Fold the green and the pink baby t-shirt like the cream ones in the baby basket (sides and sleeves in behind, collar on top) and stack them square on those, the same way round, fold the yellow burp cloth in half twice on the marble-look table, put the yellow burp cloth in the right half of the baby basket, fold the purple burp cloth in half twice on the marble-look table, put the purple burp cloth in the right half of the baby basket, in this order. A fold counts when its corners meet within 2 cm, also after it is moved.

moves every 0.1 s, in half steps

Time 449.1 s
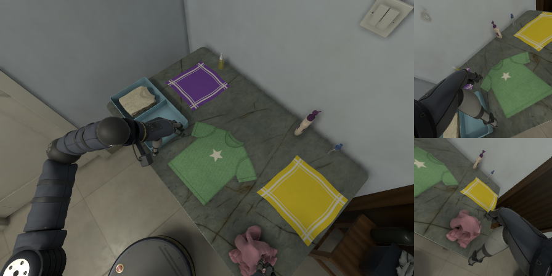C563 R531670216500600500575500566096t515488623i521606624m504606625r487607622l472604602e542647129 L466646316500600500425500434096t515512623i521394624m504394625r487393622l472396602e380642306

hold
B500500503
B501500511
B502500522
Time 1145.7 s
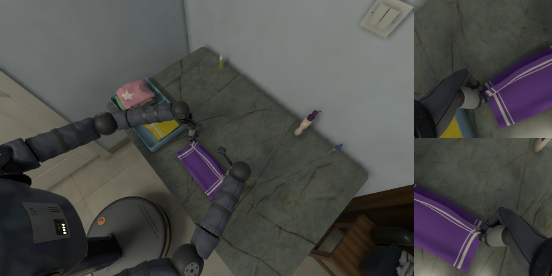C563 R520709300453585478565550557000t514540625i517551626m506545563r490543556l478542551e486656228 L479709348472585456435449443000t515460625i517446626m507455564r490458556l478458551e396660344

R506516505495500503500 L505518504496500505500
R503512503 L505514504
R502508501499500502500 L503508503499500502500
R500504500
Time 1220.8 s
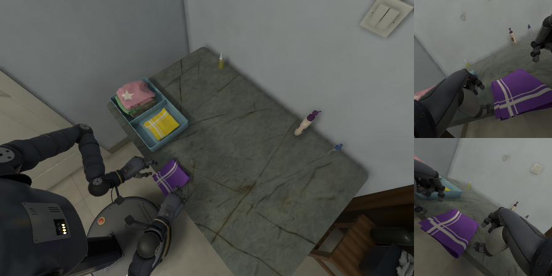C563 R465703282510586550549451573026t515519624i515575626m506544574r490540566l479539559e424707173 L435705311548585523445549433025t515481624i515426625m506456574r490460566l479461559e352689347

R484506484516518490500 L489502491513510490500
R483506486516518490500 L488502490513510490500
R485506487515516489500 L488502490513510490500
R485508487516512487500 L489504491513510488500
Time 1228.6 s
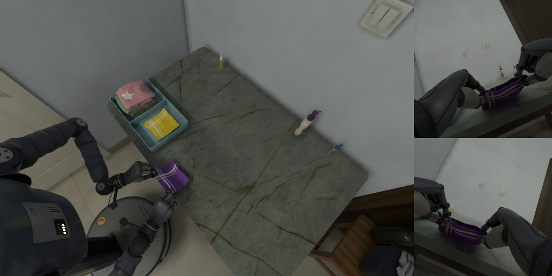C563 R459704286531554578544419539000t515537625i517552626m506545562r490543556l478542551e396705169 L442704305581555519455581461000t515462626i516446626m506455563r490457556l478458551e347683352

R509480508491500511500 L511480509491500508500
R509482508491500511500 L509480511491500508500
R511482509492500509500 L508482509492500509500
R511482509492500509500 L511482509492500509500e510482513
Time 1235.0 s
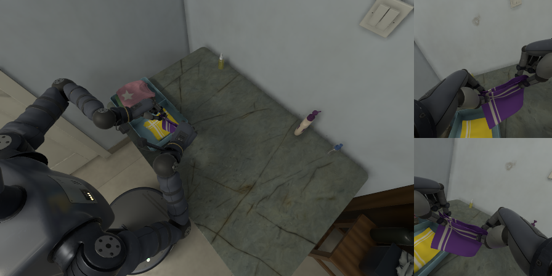C563 R474664340491583554553458573000t515537625i517552626m506545562r490543556l478542551e471702251 L453664355554583508447542427000t515462626i517446626m506455563r490457556l478458551e349651380

hold
hold
hold
hold
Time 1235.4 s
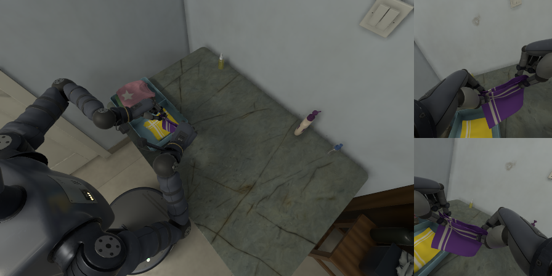C563 R474664340491583554553458573000t515537625i517552626m506545562r490543556l478542551e471702251 L453664355554583508447542427000t515462626i517446626m506455563r490457556l478458551e349651380

hold
hold
hold
hold
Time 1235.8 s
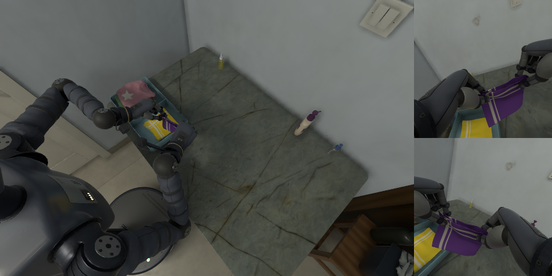C563 R474664340491583554553458573000t515537625i517552626m506545562r490543556l478542551e471702251 L453664355554583508447542427000t515462626i517446626m506455563r490457556l478458551e349651380

R499500504e508496499 L500500506
R499500510500502500500e516492500 L501500511500502500500
R501500517e515490504 L503500518
R500498521500502500500e514490509 L503498524500502500500
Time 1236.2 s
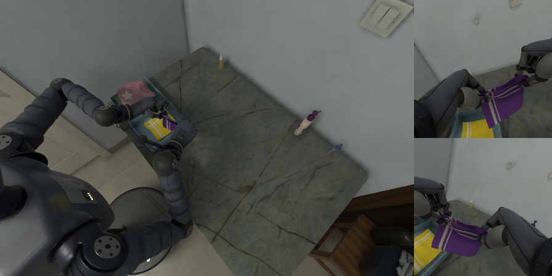C563 R474664343492583554554458573000t515537625i517552626m506545562r490543556l478542551e474700252 L453664358554584508446542427000t515462626i517446626m506455563r490457556l478458551e347651380

R501500524500504500500e507492516 L503500531500504500500
R502500528500506500500e502494520 L501500533500506500500
R500500531e509488518 L503500534
R500500531500504500500e520482514 L503500534500504500500
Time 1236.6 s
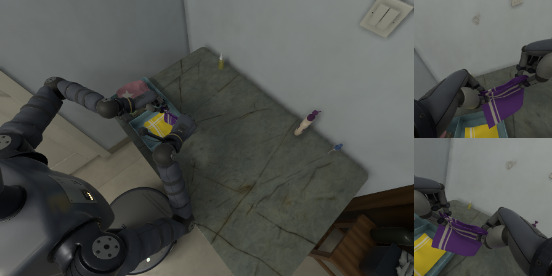C563 R474665349493584555556458571000t515537625i517552626m506545562r490543556l478542551e475698255 L454665365555584506443542429000t515462626i517446626m506455563r490457556l478458551e342649380

R501500530500506500500e513486516 L503500534500506500500
R501500530e502490520 L503500534
R498500530500504500500e509486518 L501500533500504500500
R498500530500506500500e520482514 L502500535500504500500
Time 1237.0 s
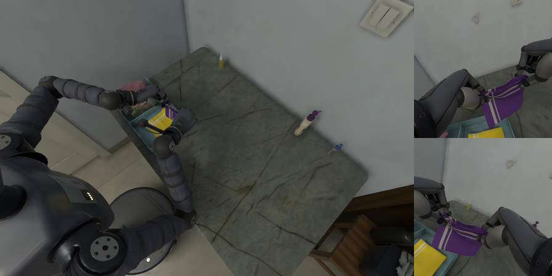C563 R474665356496584555559458569000t515537625i517552626m506545562r490543556l478542551e478695259 L454665373555584504441542431000t515462626i517446626m506455563r490457556l478458551e338648380

R498500530e511484517 L503500534500504500500
R498500530500504500500e500490521 L501502533500504500500
R498500530501504498500e506486518 L500502534501504498500
R498500530501504498500e516480516 L500500534501504498500
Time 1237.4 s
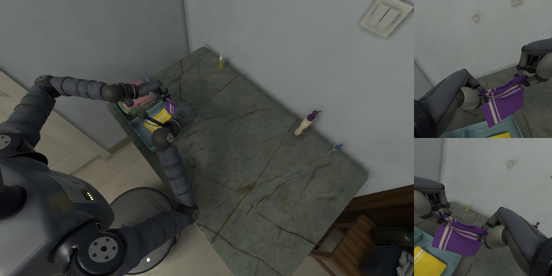C563 R474665363498584555561457567000t515537625i517552626m506545562r490543556l478542551e480691264 L455665381555583503439542433000t515462626i517446626m506455563r490457556l478458551e335646380

R500502531500504500500e511482517 L501500533500504500500
R500502531502504501500e509482518 L502502535500504500500
R499502533502504501500e514476517 L500502537501504498500
R497504534500504500500e519472518 L499502538501504498500
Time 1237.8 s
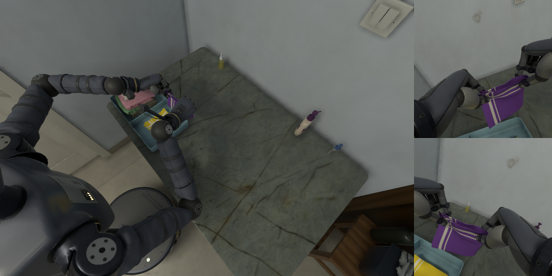C563 R474665370499583555563458565000t515537625i517552626m506545562r490543556l478542551e483687267 L455665388555583501437543436000t515462626i517446626m506455563r490457556l478458551e333645380

R497504534501504498500e516472519 L499504538500504500500
R497504534501504498500e506480521 L502506538500504500500
R496506533501504498500e503480521 L500506537501504498500
R496506533500504500500e507476519 L499506536501504498500
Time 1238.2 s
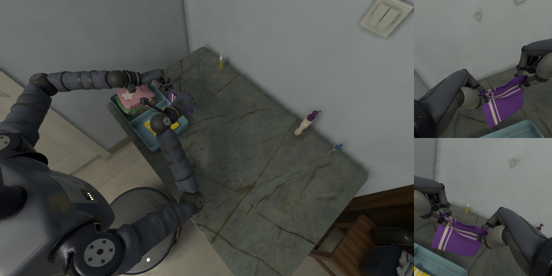C563 R473667378502583556565457563000t515537625i517552626m506545562r490543556l478542551e485682272 L455667397556583500435543438000t515462626i516446626m506455563r490457556l478458551e332644380

R495506530500504500500e502482520 L499506533
R497508526503504500500 L498510530500504500500
R496510523501504498500 L499512526500504500500
R496512520500504500500 L499510523501504498500
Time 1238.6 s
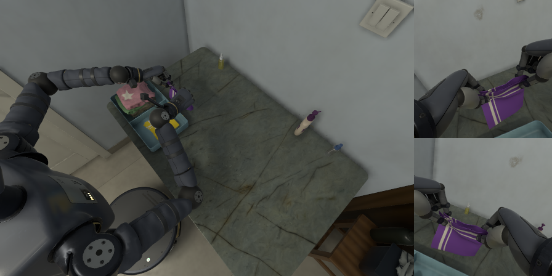C563 R472669384504583556566456561000t515537625i517552626m506545562r490543556l478542551e483679276 L455669403556583498433544440000t515462626i516446626m506455563r490457556l478458551e331643380

R497516516501502498500 L497516519
R497522513503502497500 L497522516501502498500
R498530512 L498530512503502497500
R497536510503502500500 L499536510
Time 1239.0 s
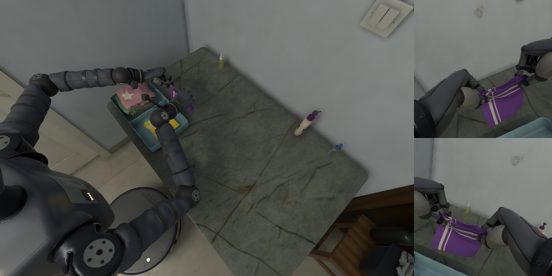C563 R472675387506582557567454559000t515537625i517552626m506545562r490543556l478542551e481681277 L454675406557582498433546442000t515462626i516446626m506455563r490457556l478458551e331644380

R498538506503502497500 L499536507503500497500
R497534500 L497534503
R494534495501500498500 L493534496501502498500
R489532491504500498500e497514485 L489532491503502497500
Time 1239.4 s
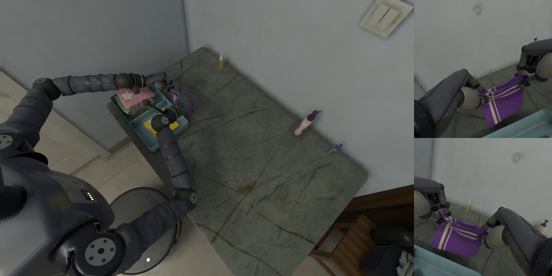C563 R471682387507581558566452558000t515537625i517552626m506545562r490543556l478542551e479685274 L453682407559581499433548443000t515462626i516446626m506455563r490457556l478458551e331649379

R485526487 L486526488503500497500
R484518484503500497500 L483520486503500497500
R480514480503500497500 L480514480503500497500
R476512479503500497500 L477512478503500497500
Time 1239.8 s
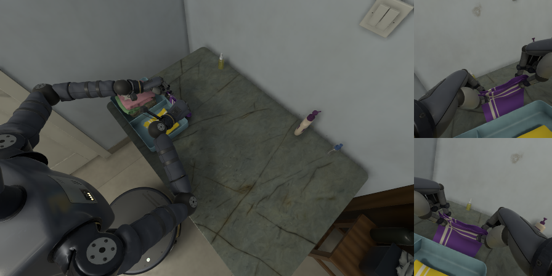C563 R467686383509579560565450557000t515537625i517552626m506545562r490543556l478542551e478688271 L450687403561580500434550444000t515462626i516446626m506455563r490457556l478458551e326655376

R474510478503500497500 L472510477503500497500
R472510477503500497500 L474510475503500497500
R474510475503500497500 L475510477503500497500
R477512478503500497500 L475512477503500497500
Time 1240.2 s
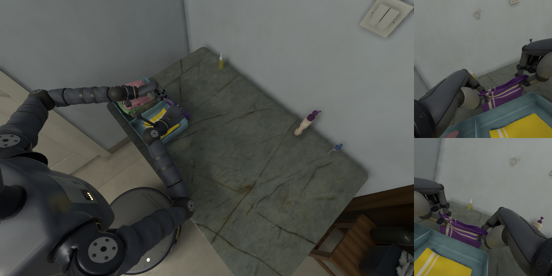C563 R461689378511578562564447555000t515537625i517552626m506545562r490543556l478542551e475692267 L444689398562578502436553445000t515462626i516446626m506455563r490457556l478458551e320659373

R476514479503500497500 L477512478503500497500
R476512479e495510488 L476512479
R479512482501500498500 L479512482501500498500
R482510485 L482510485503500497500
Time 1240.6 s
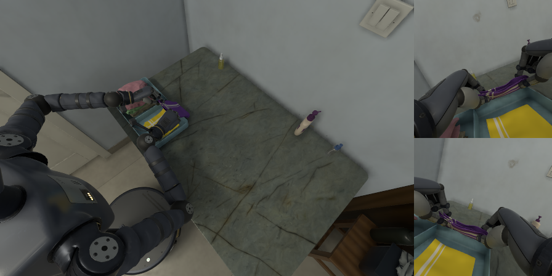C563 R456692374512577563563445555000t515537625i517552626m506545562r490543556l478542551e474695264 L439691394564577504437555445000t515462626i516446626m506455563r490457556l478458551e314663369

R488510487501500498500 L486508488
R491506492 L492506491
R495502496 L497504495
hold
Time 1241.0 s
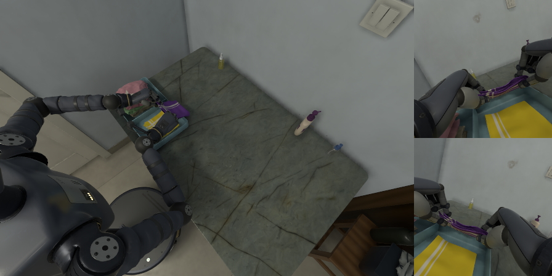C563 R454693373513576563563444554000t515537625i517552626m506545562r490543556l478542551e473697263 L437693392564577504437556446000t515462626i516446626m506455563r490457556l478458551e312664367

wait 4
R498502499 L498502499
R495504496 L495504496
R492508494 L492506494
R491510492 L491510492
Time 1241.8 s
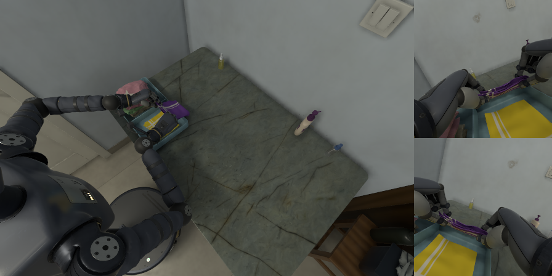C563 R454694372513576563563444554000t515537625i517552626m506545562r490543556l478542551e472697262 L436693392564577504437556446000t515462626i516446626m506455563r490457556l478458551e311665366

R491512489 L488512490
R489512488 L486512488
R486512488498500499500 L486512488499500502500
R486514488497500500500 L486514488
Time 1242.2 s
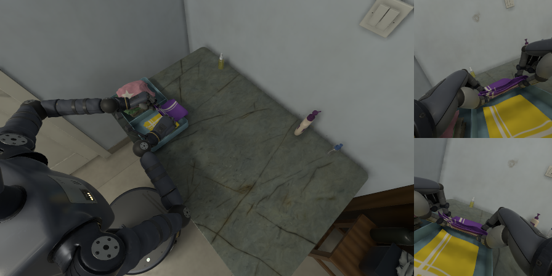C563 R451696370513577563563444555000t515537625i517552626m506545562r490543556l478542551e471699260 L434696389564577504437555446000t515462626i516446626m506455563r490457556l478458551e308666364

R486514488 L488512490
R486512488e497504495 L486512488499502502500
R488510487499500502500e498502496 L486512488
R488512487497500503500 L486512488497500503500e490492497
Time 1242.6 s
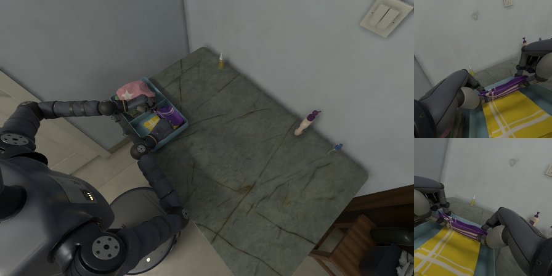C563 R448699367512577562563445555000t515537625i517552626m506545562r490543556l478542551e470700259 L431699387563577503436554446000t515462626i516446626m506455563r490457556l478458551e305666362

R486512488497500503500 L486512488e491492498
R486512488497500503500 L486510488497500503500
R488510487497500503500 L486512488496500505500
R488510487497500503500 L486510488
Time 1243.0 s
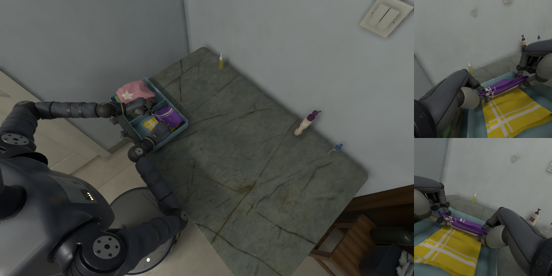C563 R445702364510579561564448556000t515537625i517552626m506545562r490543556l478542551e468701257 L427702384561579501435551444000t515462626i516446626m506455563r490457556l478458551e303665362

R485510487497500503500 L486510486497500503500
R485510487496500505500 L485510487497500503500
R486508488 L486510488496500505500
R486510488497500503500 L488508487
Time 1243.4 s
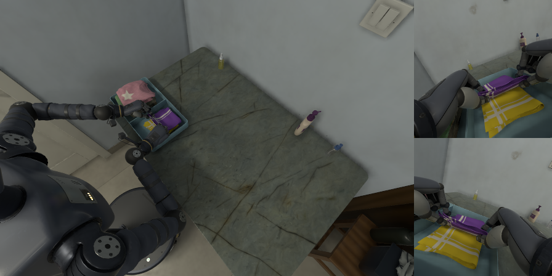C563 R442704361508580559566451557000t515537625i517552626m506545562r490543556l478542551e466703255 L424704381559581499434548443000t515462626i516446626m506455563r490457556l478458551e301664360

R488510487496500505500 L486508488497500503500
R488506490 L488508490497500503500
R492504494499500502500 L491504492497500503500
R495504496 L494504495
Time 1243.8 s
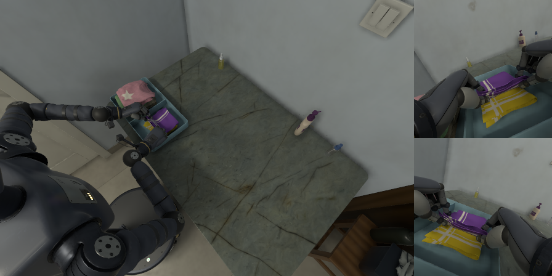C563 R439706359507582557567454558000t515537625i517552626m506545562r490543556l478542551e464704254 L422706379557582498433546442000t515462626i516446626m506455563r490457556l478458551e299662360

R497502497497500500500
hold
hold
hold
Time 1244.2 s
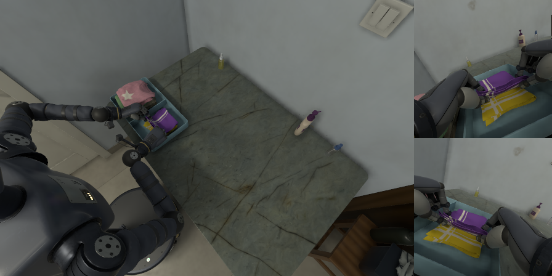C563 R439706359507582556567454559000t515537625i517552626m506545562r490543556l478542551e464704254 L421706379557582498433546442000t515462626i516446626m506455563r490457556l478458551e299662359

R501500498500500503500t502518493i503482492m500500501r500500501 L500500500499500502500t502481493i503518493m500500501r500500501
Rt501505497i501497498m500499505r500499504l501498502 L500500500497500503500t501495497i501504498m500501505r500500503l500501501
R498500499497500503500t500490499i498515500m500501507r500498509l500499504 L498500499497500503500t500512499i499487500m500502508r500502508l500501504
R498500499t499484500i497521500m500499509r500499506l500498505e503496505 L498500499497500503500t500517499i498481499m500500506r500501506l501502505
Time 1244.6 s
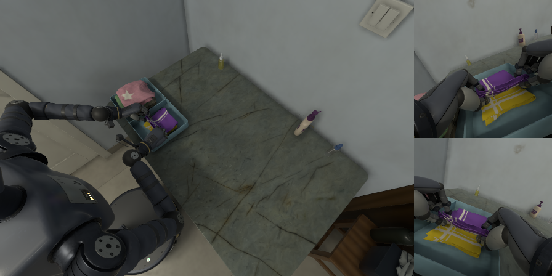C563 R439706359505583556568456559004t515533624i516558626m506545568r490541562l478540554e464704254 L421706379556583496432543441002t515466625i516441626m506457569r490459561l478459553e299661360

R498500499497500503500t499482500i497522499m500499507l500499504 L498500499497500503500t499519499i498479499m500500504
R500500500497500503500t500490500i499511499r500500502l500500502 L500500500497500503500t500510499i499489499m500500502r500500502
R500500500497500503500t500497500i500503500l501500502 L500500500497500503500t500503500i500497500m500500502r500500502l500500502
R498500499497502503500i500499501m500500501 L498502499497500503500m500500503
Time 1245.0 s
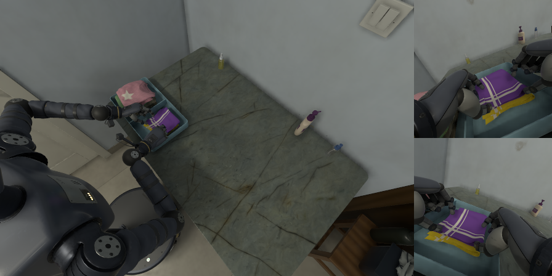C563 R438706358503584554569459560025t515520624i515574625m506543574r490541565l479539557e464704255 L421706379554584495431540440024t515480624i515426625m506456572r490459564l479460557e300660361

R498500499499502504500t500501500r500499501l500500502 L498500499497500503500i500501500r500500502l500500502
R501500498499500504500i500499500r500499501l500500502 L498500499497500503500r500501501l500500502
R501502498497500503500 L500500497497500503500
R498502499497500503500 L501500498
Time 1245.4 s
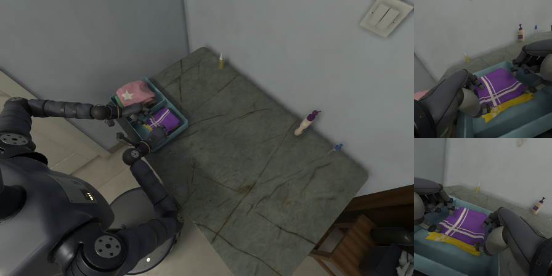C563 R438707358501585553570462560024t515520624i515573626m506543574r490540566l479539559e464704255 L421706378552585493430538439023t515480625i515427625m506456574r490460566l478460559e300659362

L500500500499500502500l501501501
hold
hold
hold
R500500500499500502500 L498500499499500502500
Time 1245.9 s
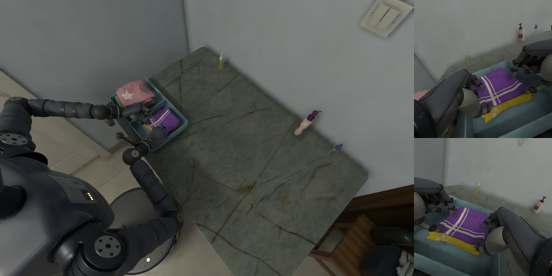C563 R438707358500585552570463560023t515520624i515573626m506543574r490540566l479539560e464704255 L421707378551586493430537439023t515480625i515427625m506456574r490460566l479461560e300659362

R498500499495500503500 L497498497496500505500
R497498497493500505500 L498498496495500506500
R497496495494500508500 L498498496494500508500
R497496495491500511500 L495496496491502511500
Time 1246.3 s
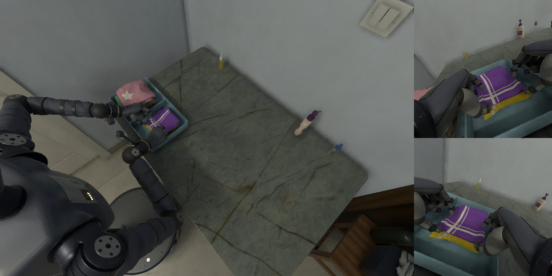C563 R437706357496588548572469562023t515520624i515573626m506543574r490540566l479539560e463704256 L420706377547588489428530438023t515480625i515427625m506456574r490460566l479461560e301656364

R495496496490498512500 L494496495490500512500
R495494496490498512500 L495494496490500512500
R495492496488500511500 L495492496491500511500
R495486496489500509500 L497486497491500511500
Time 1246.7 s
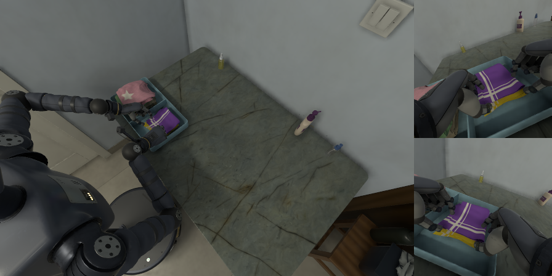C563 R436705356488591540574481565023t515520624i515573626m506543574r490540566l479539560e462703258 L418705376539590482426519436023t515480625i515427625m506456574r490460566l479461560e302653366

R497480497491500511500 L495482496491500511500
R498476499492500509500e500490521 L497476497492500509500
R498476499494500508500e502490523 L500476497494500508500
R498478499496500505500 L501478498495502506500
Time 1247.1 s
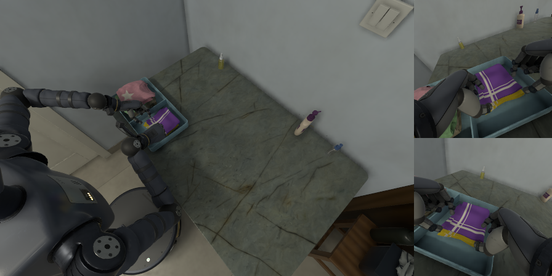C563 R435700356482592536575490565023t515520624i515573626m506543574r490540566l479539560e461702263 L418700375533592477425510435023t515480625i515427625m506456574r490460566l479461560e303650367

R500478500497500503500 L501478498
R500478500 L500478500499500502500
R502478501499500502500 L502478501499500502500
R503478500 L502478501499500502500
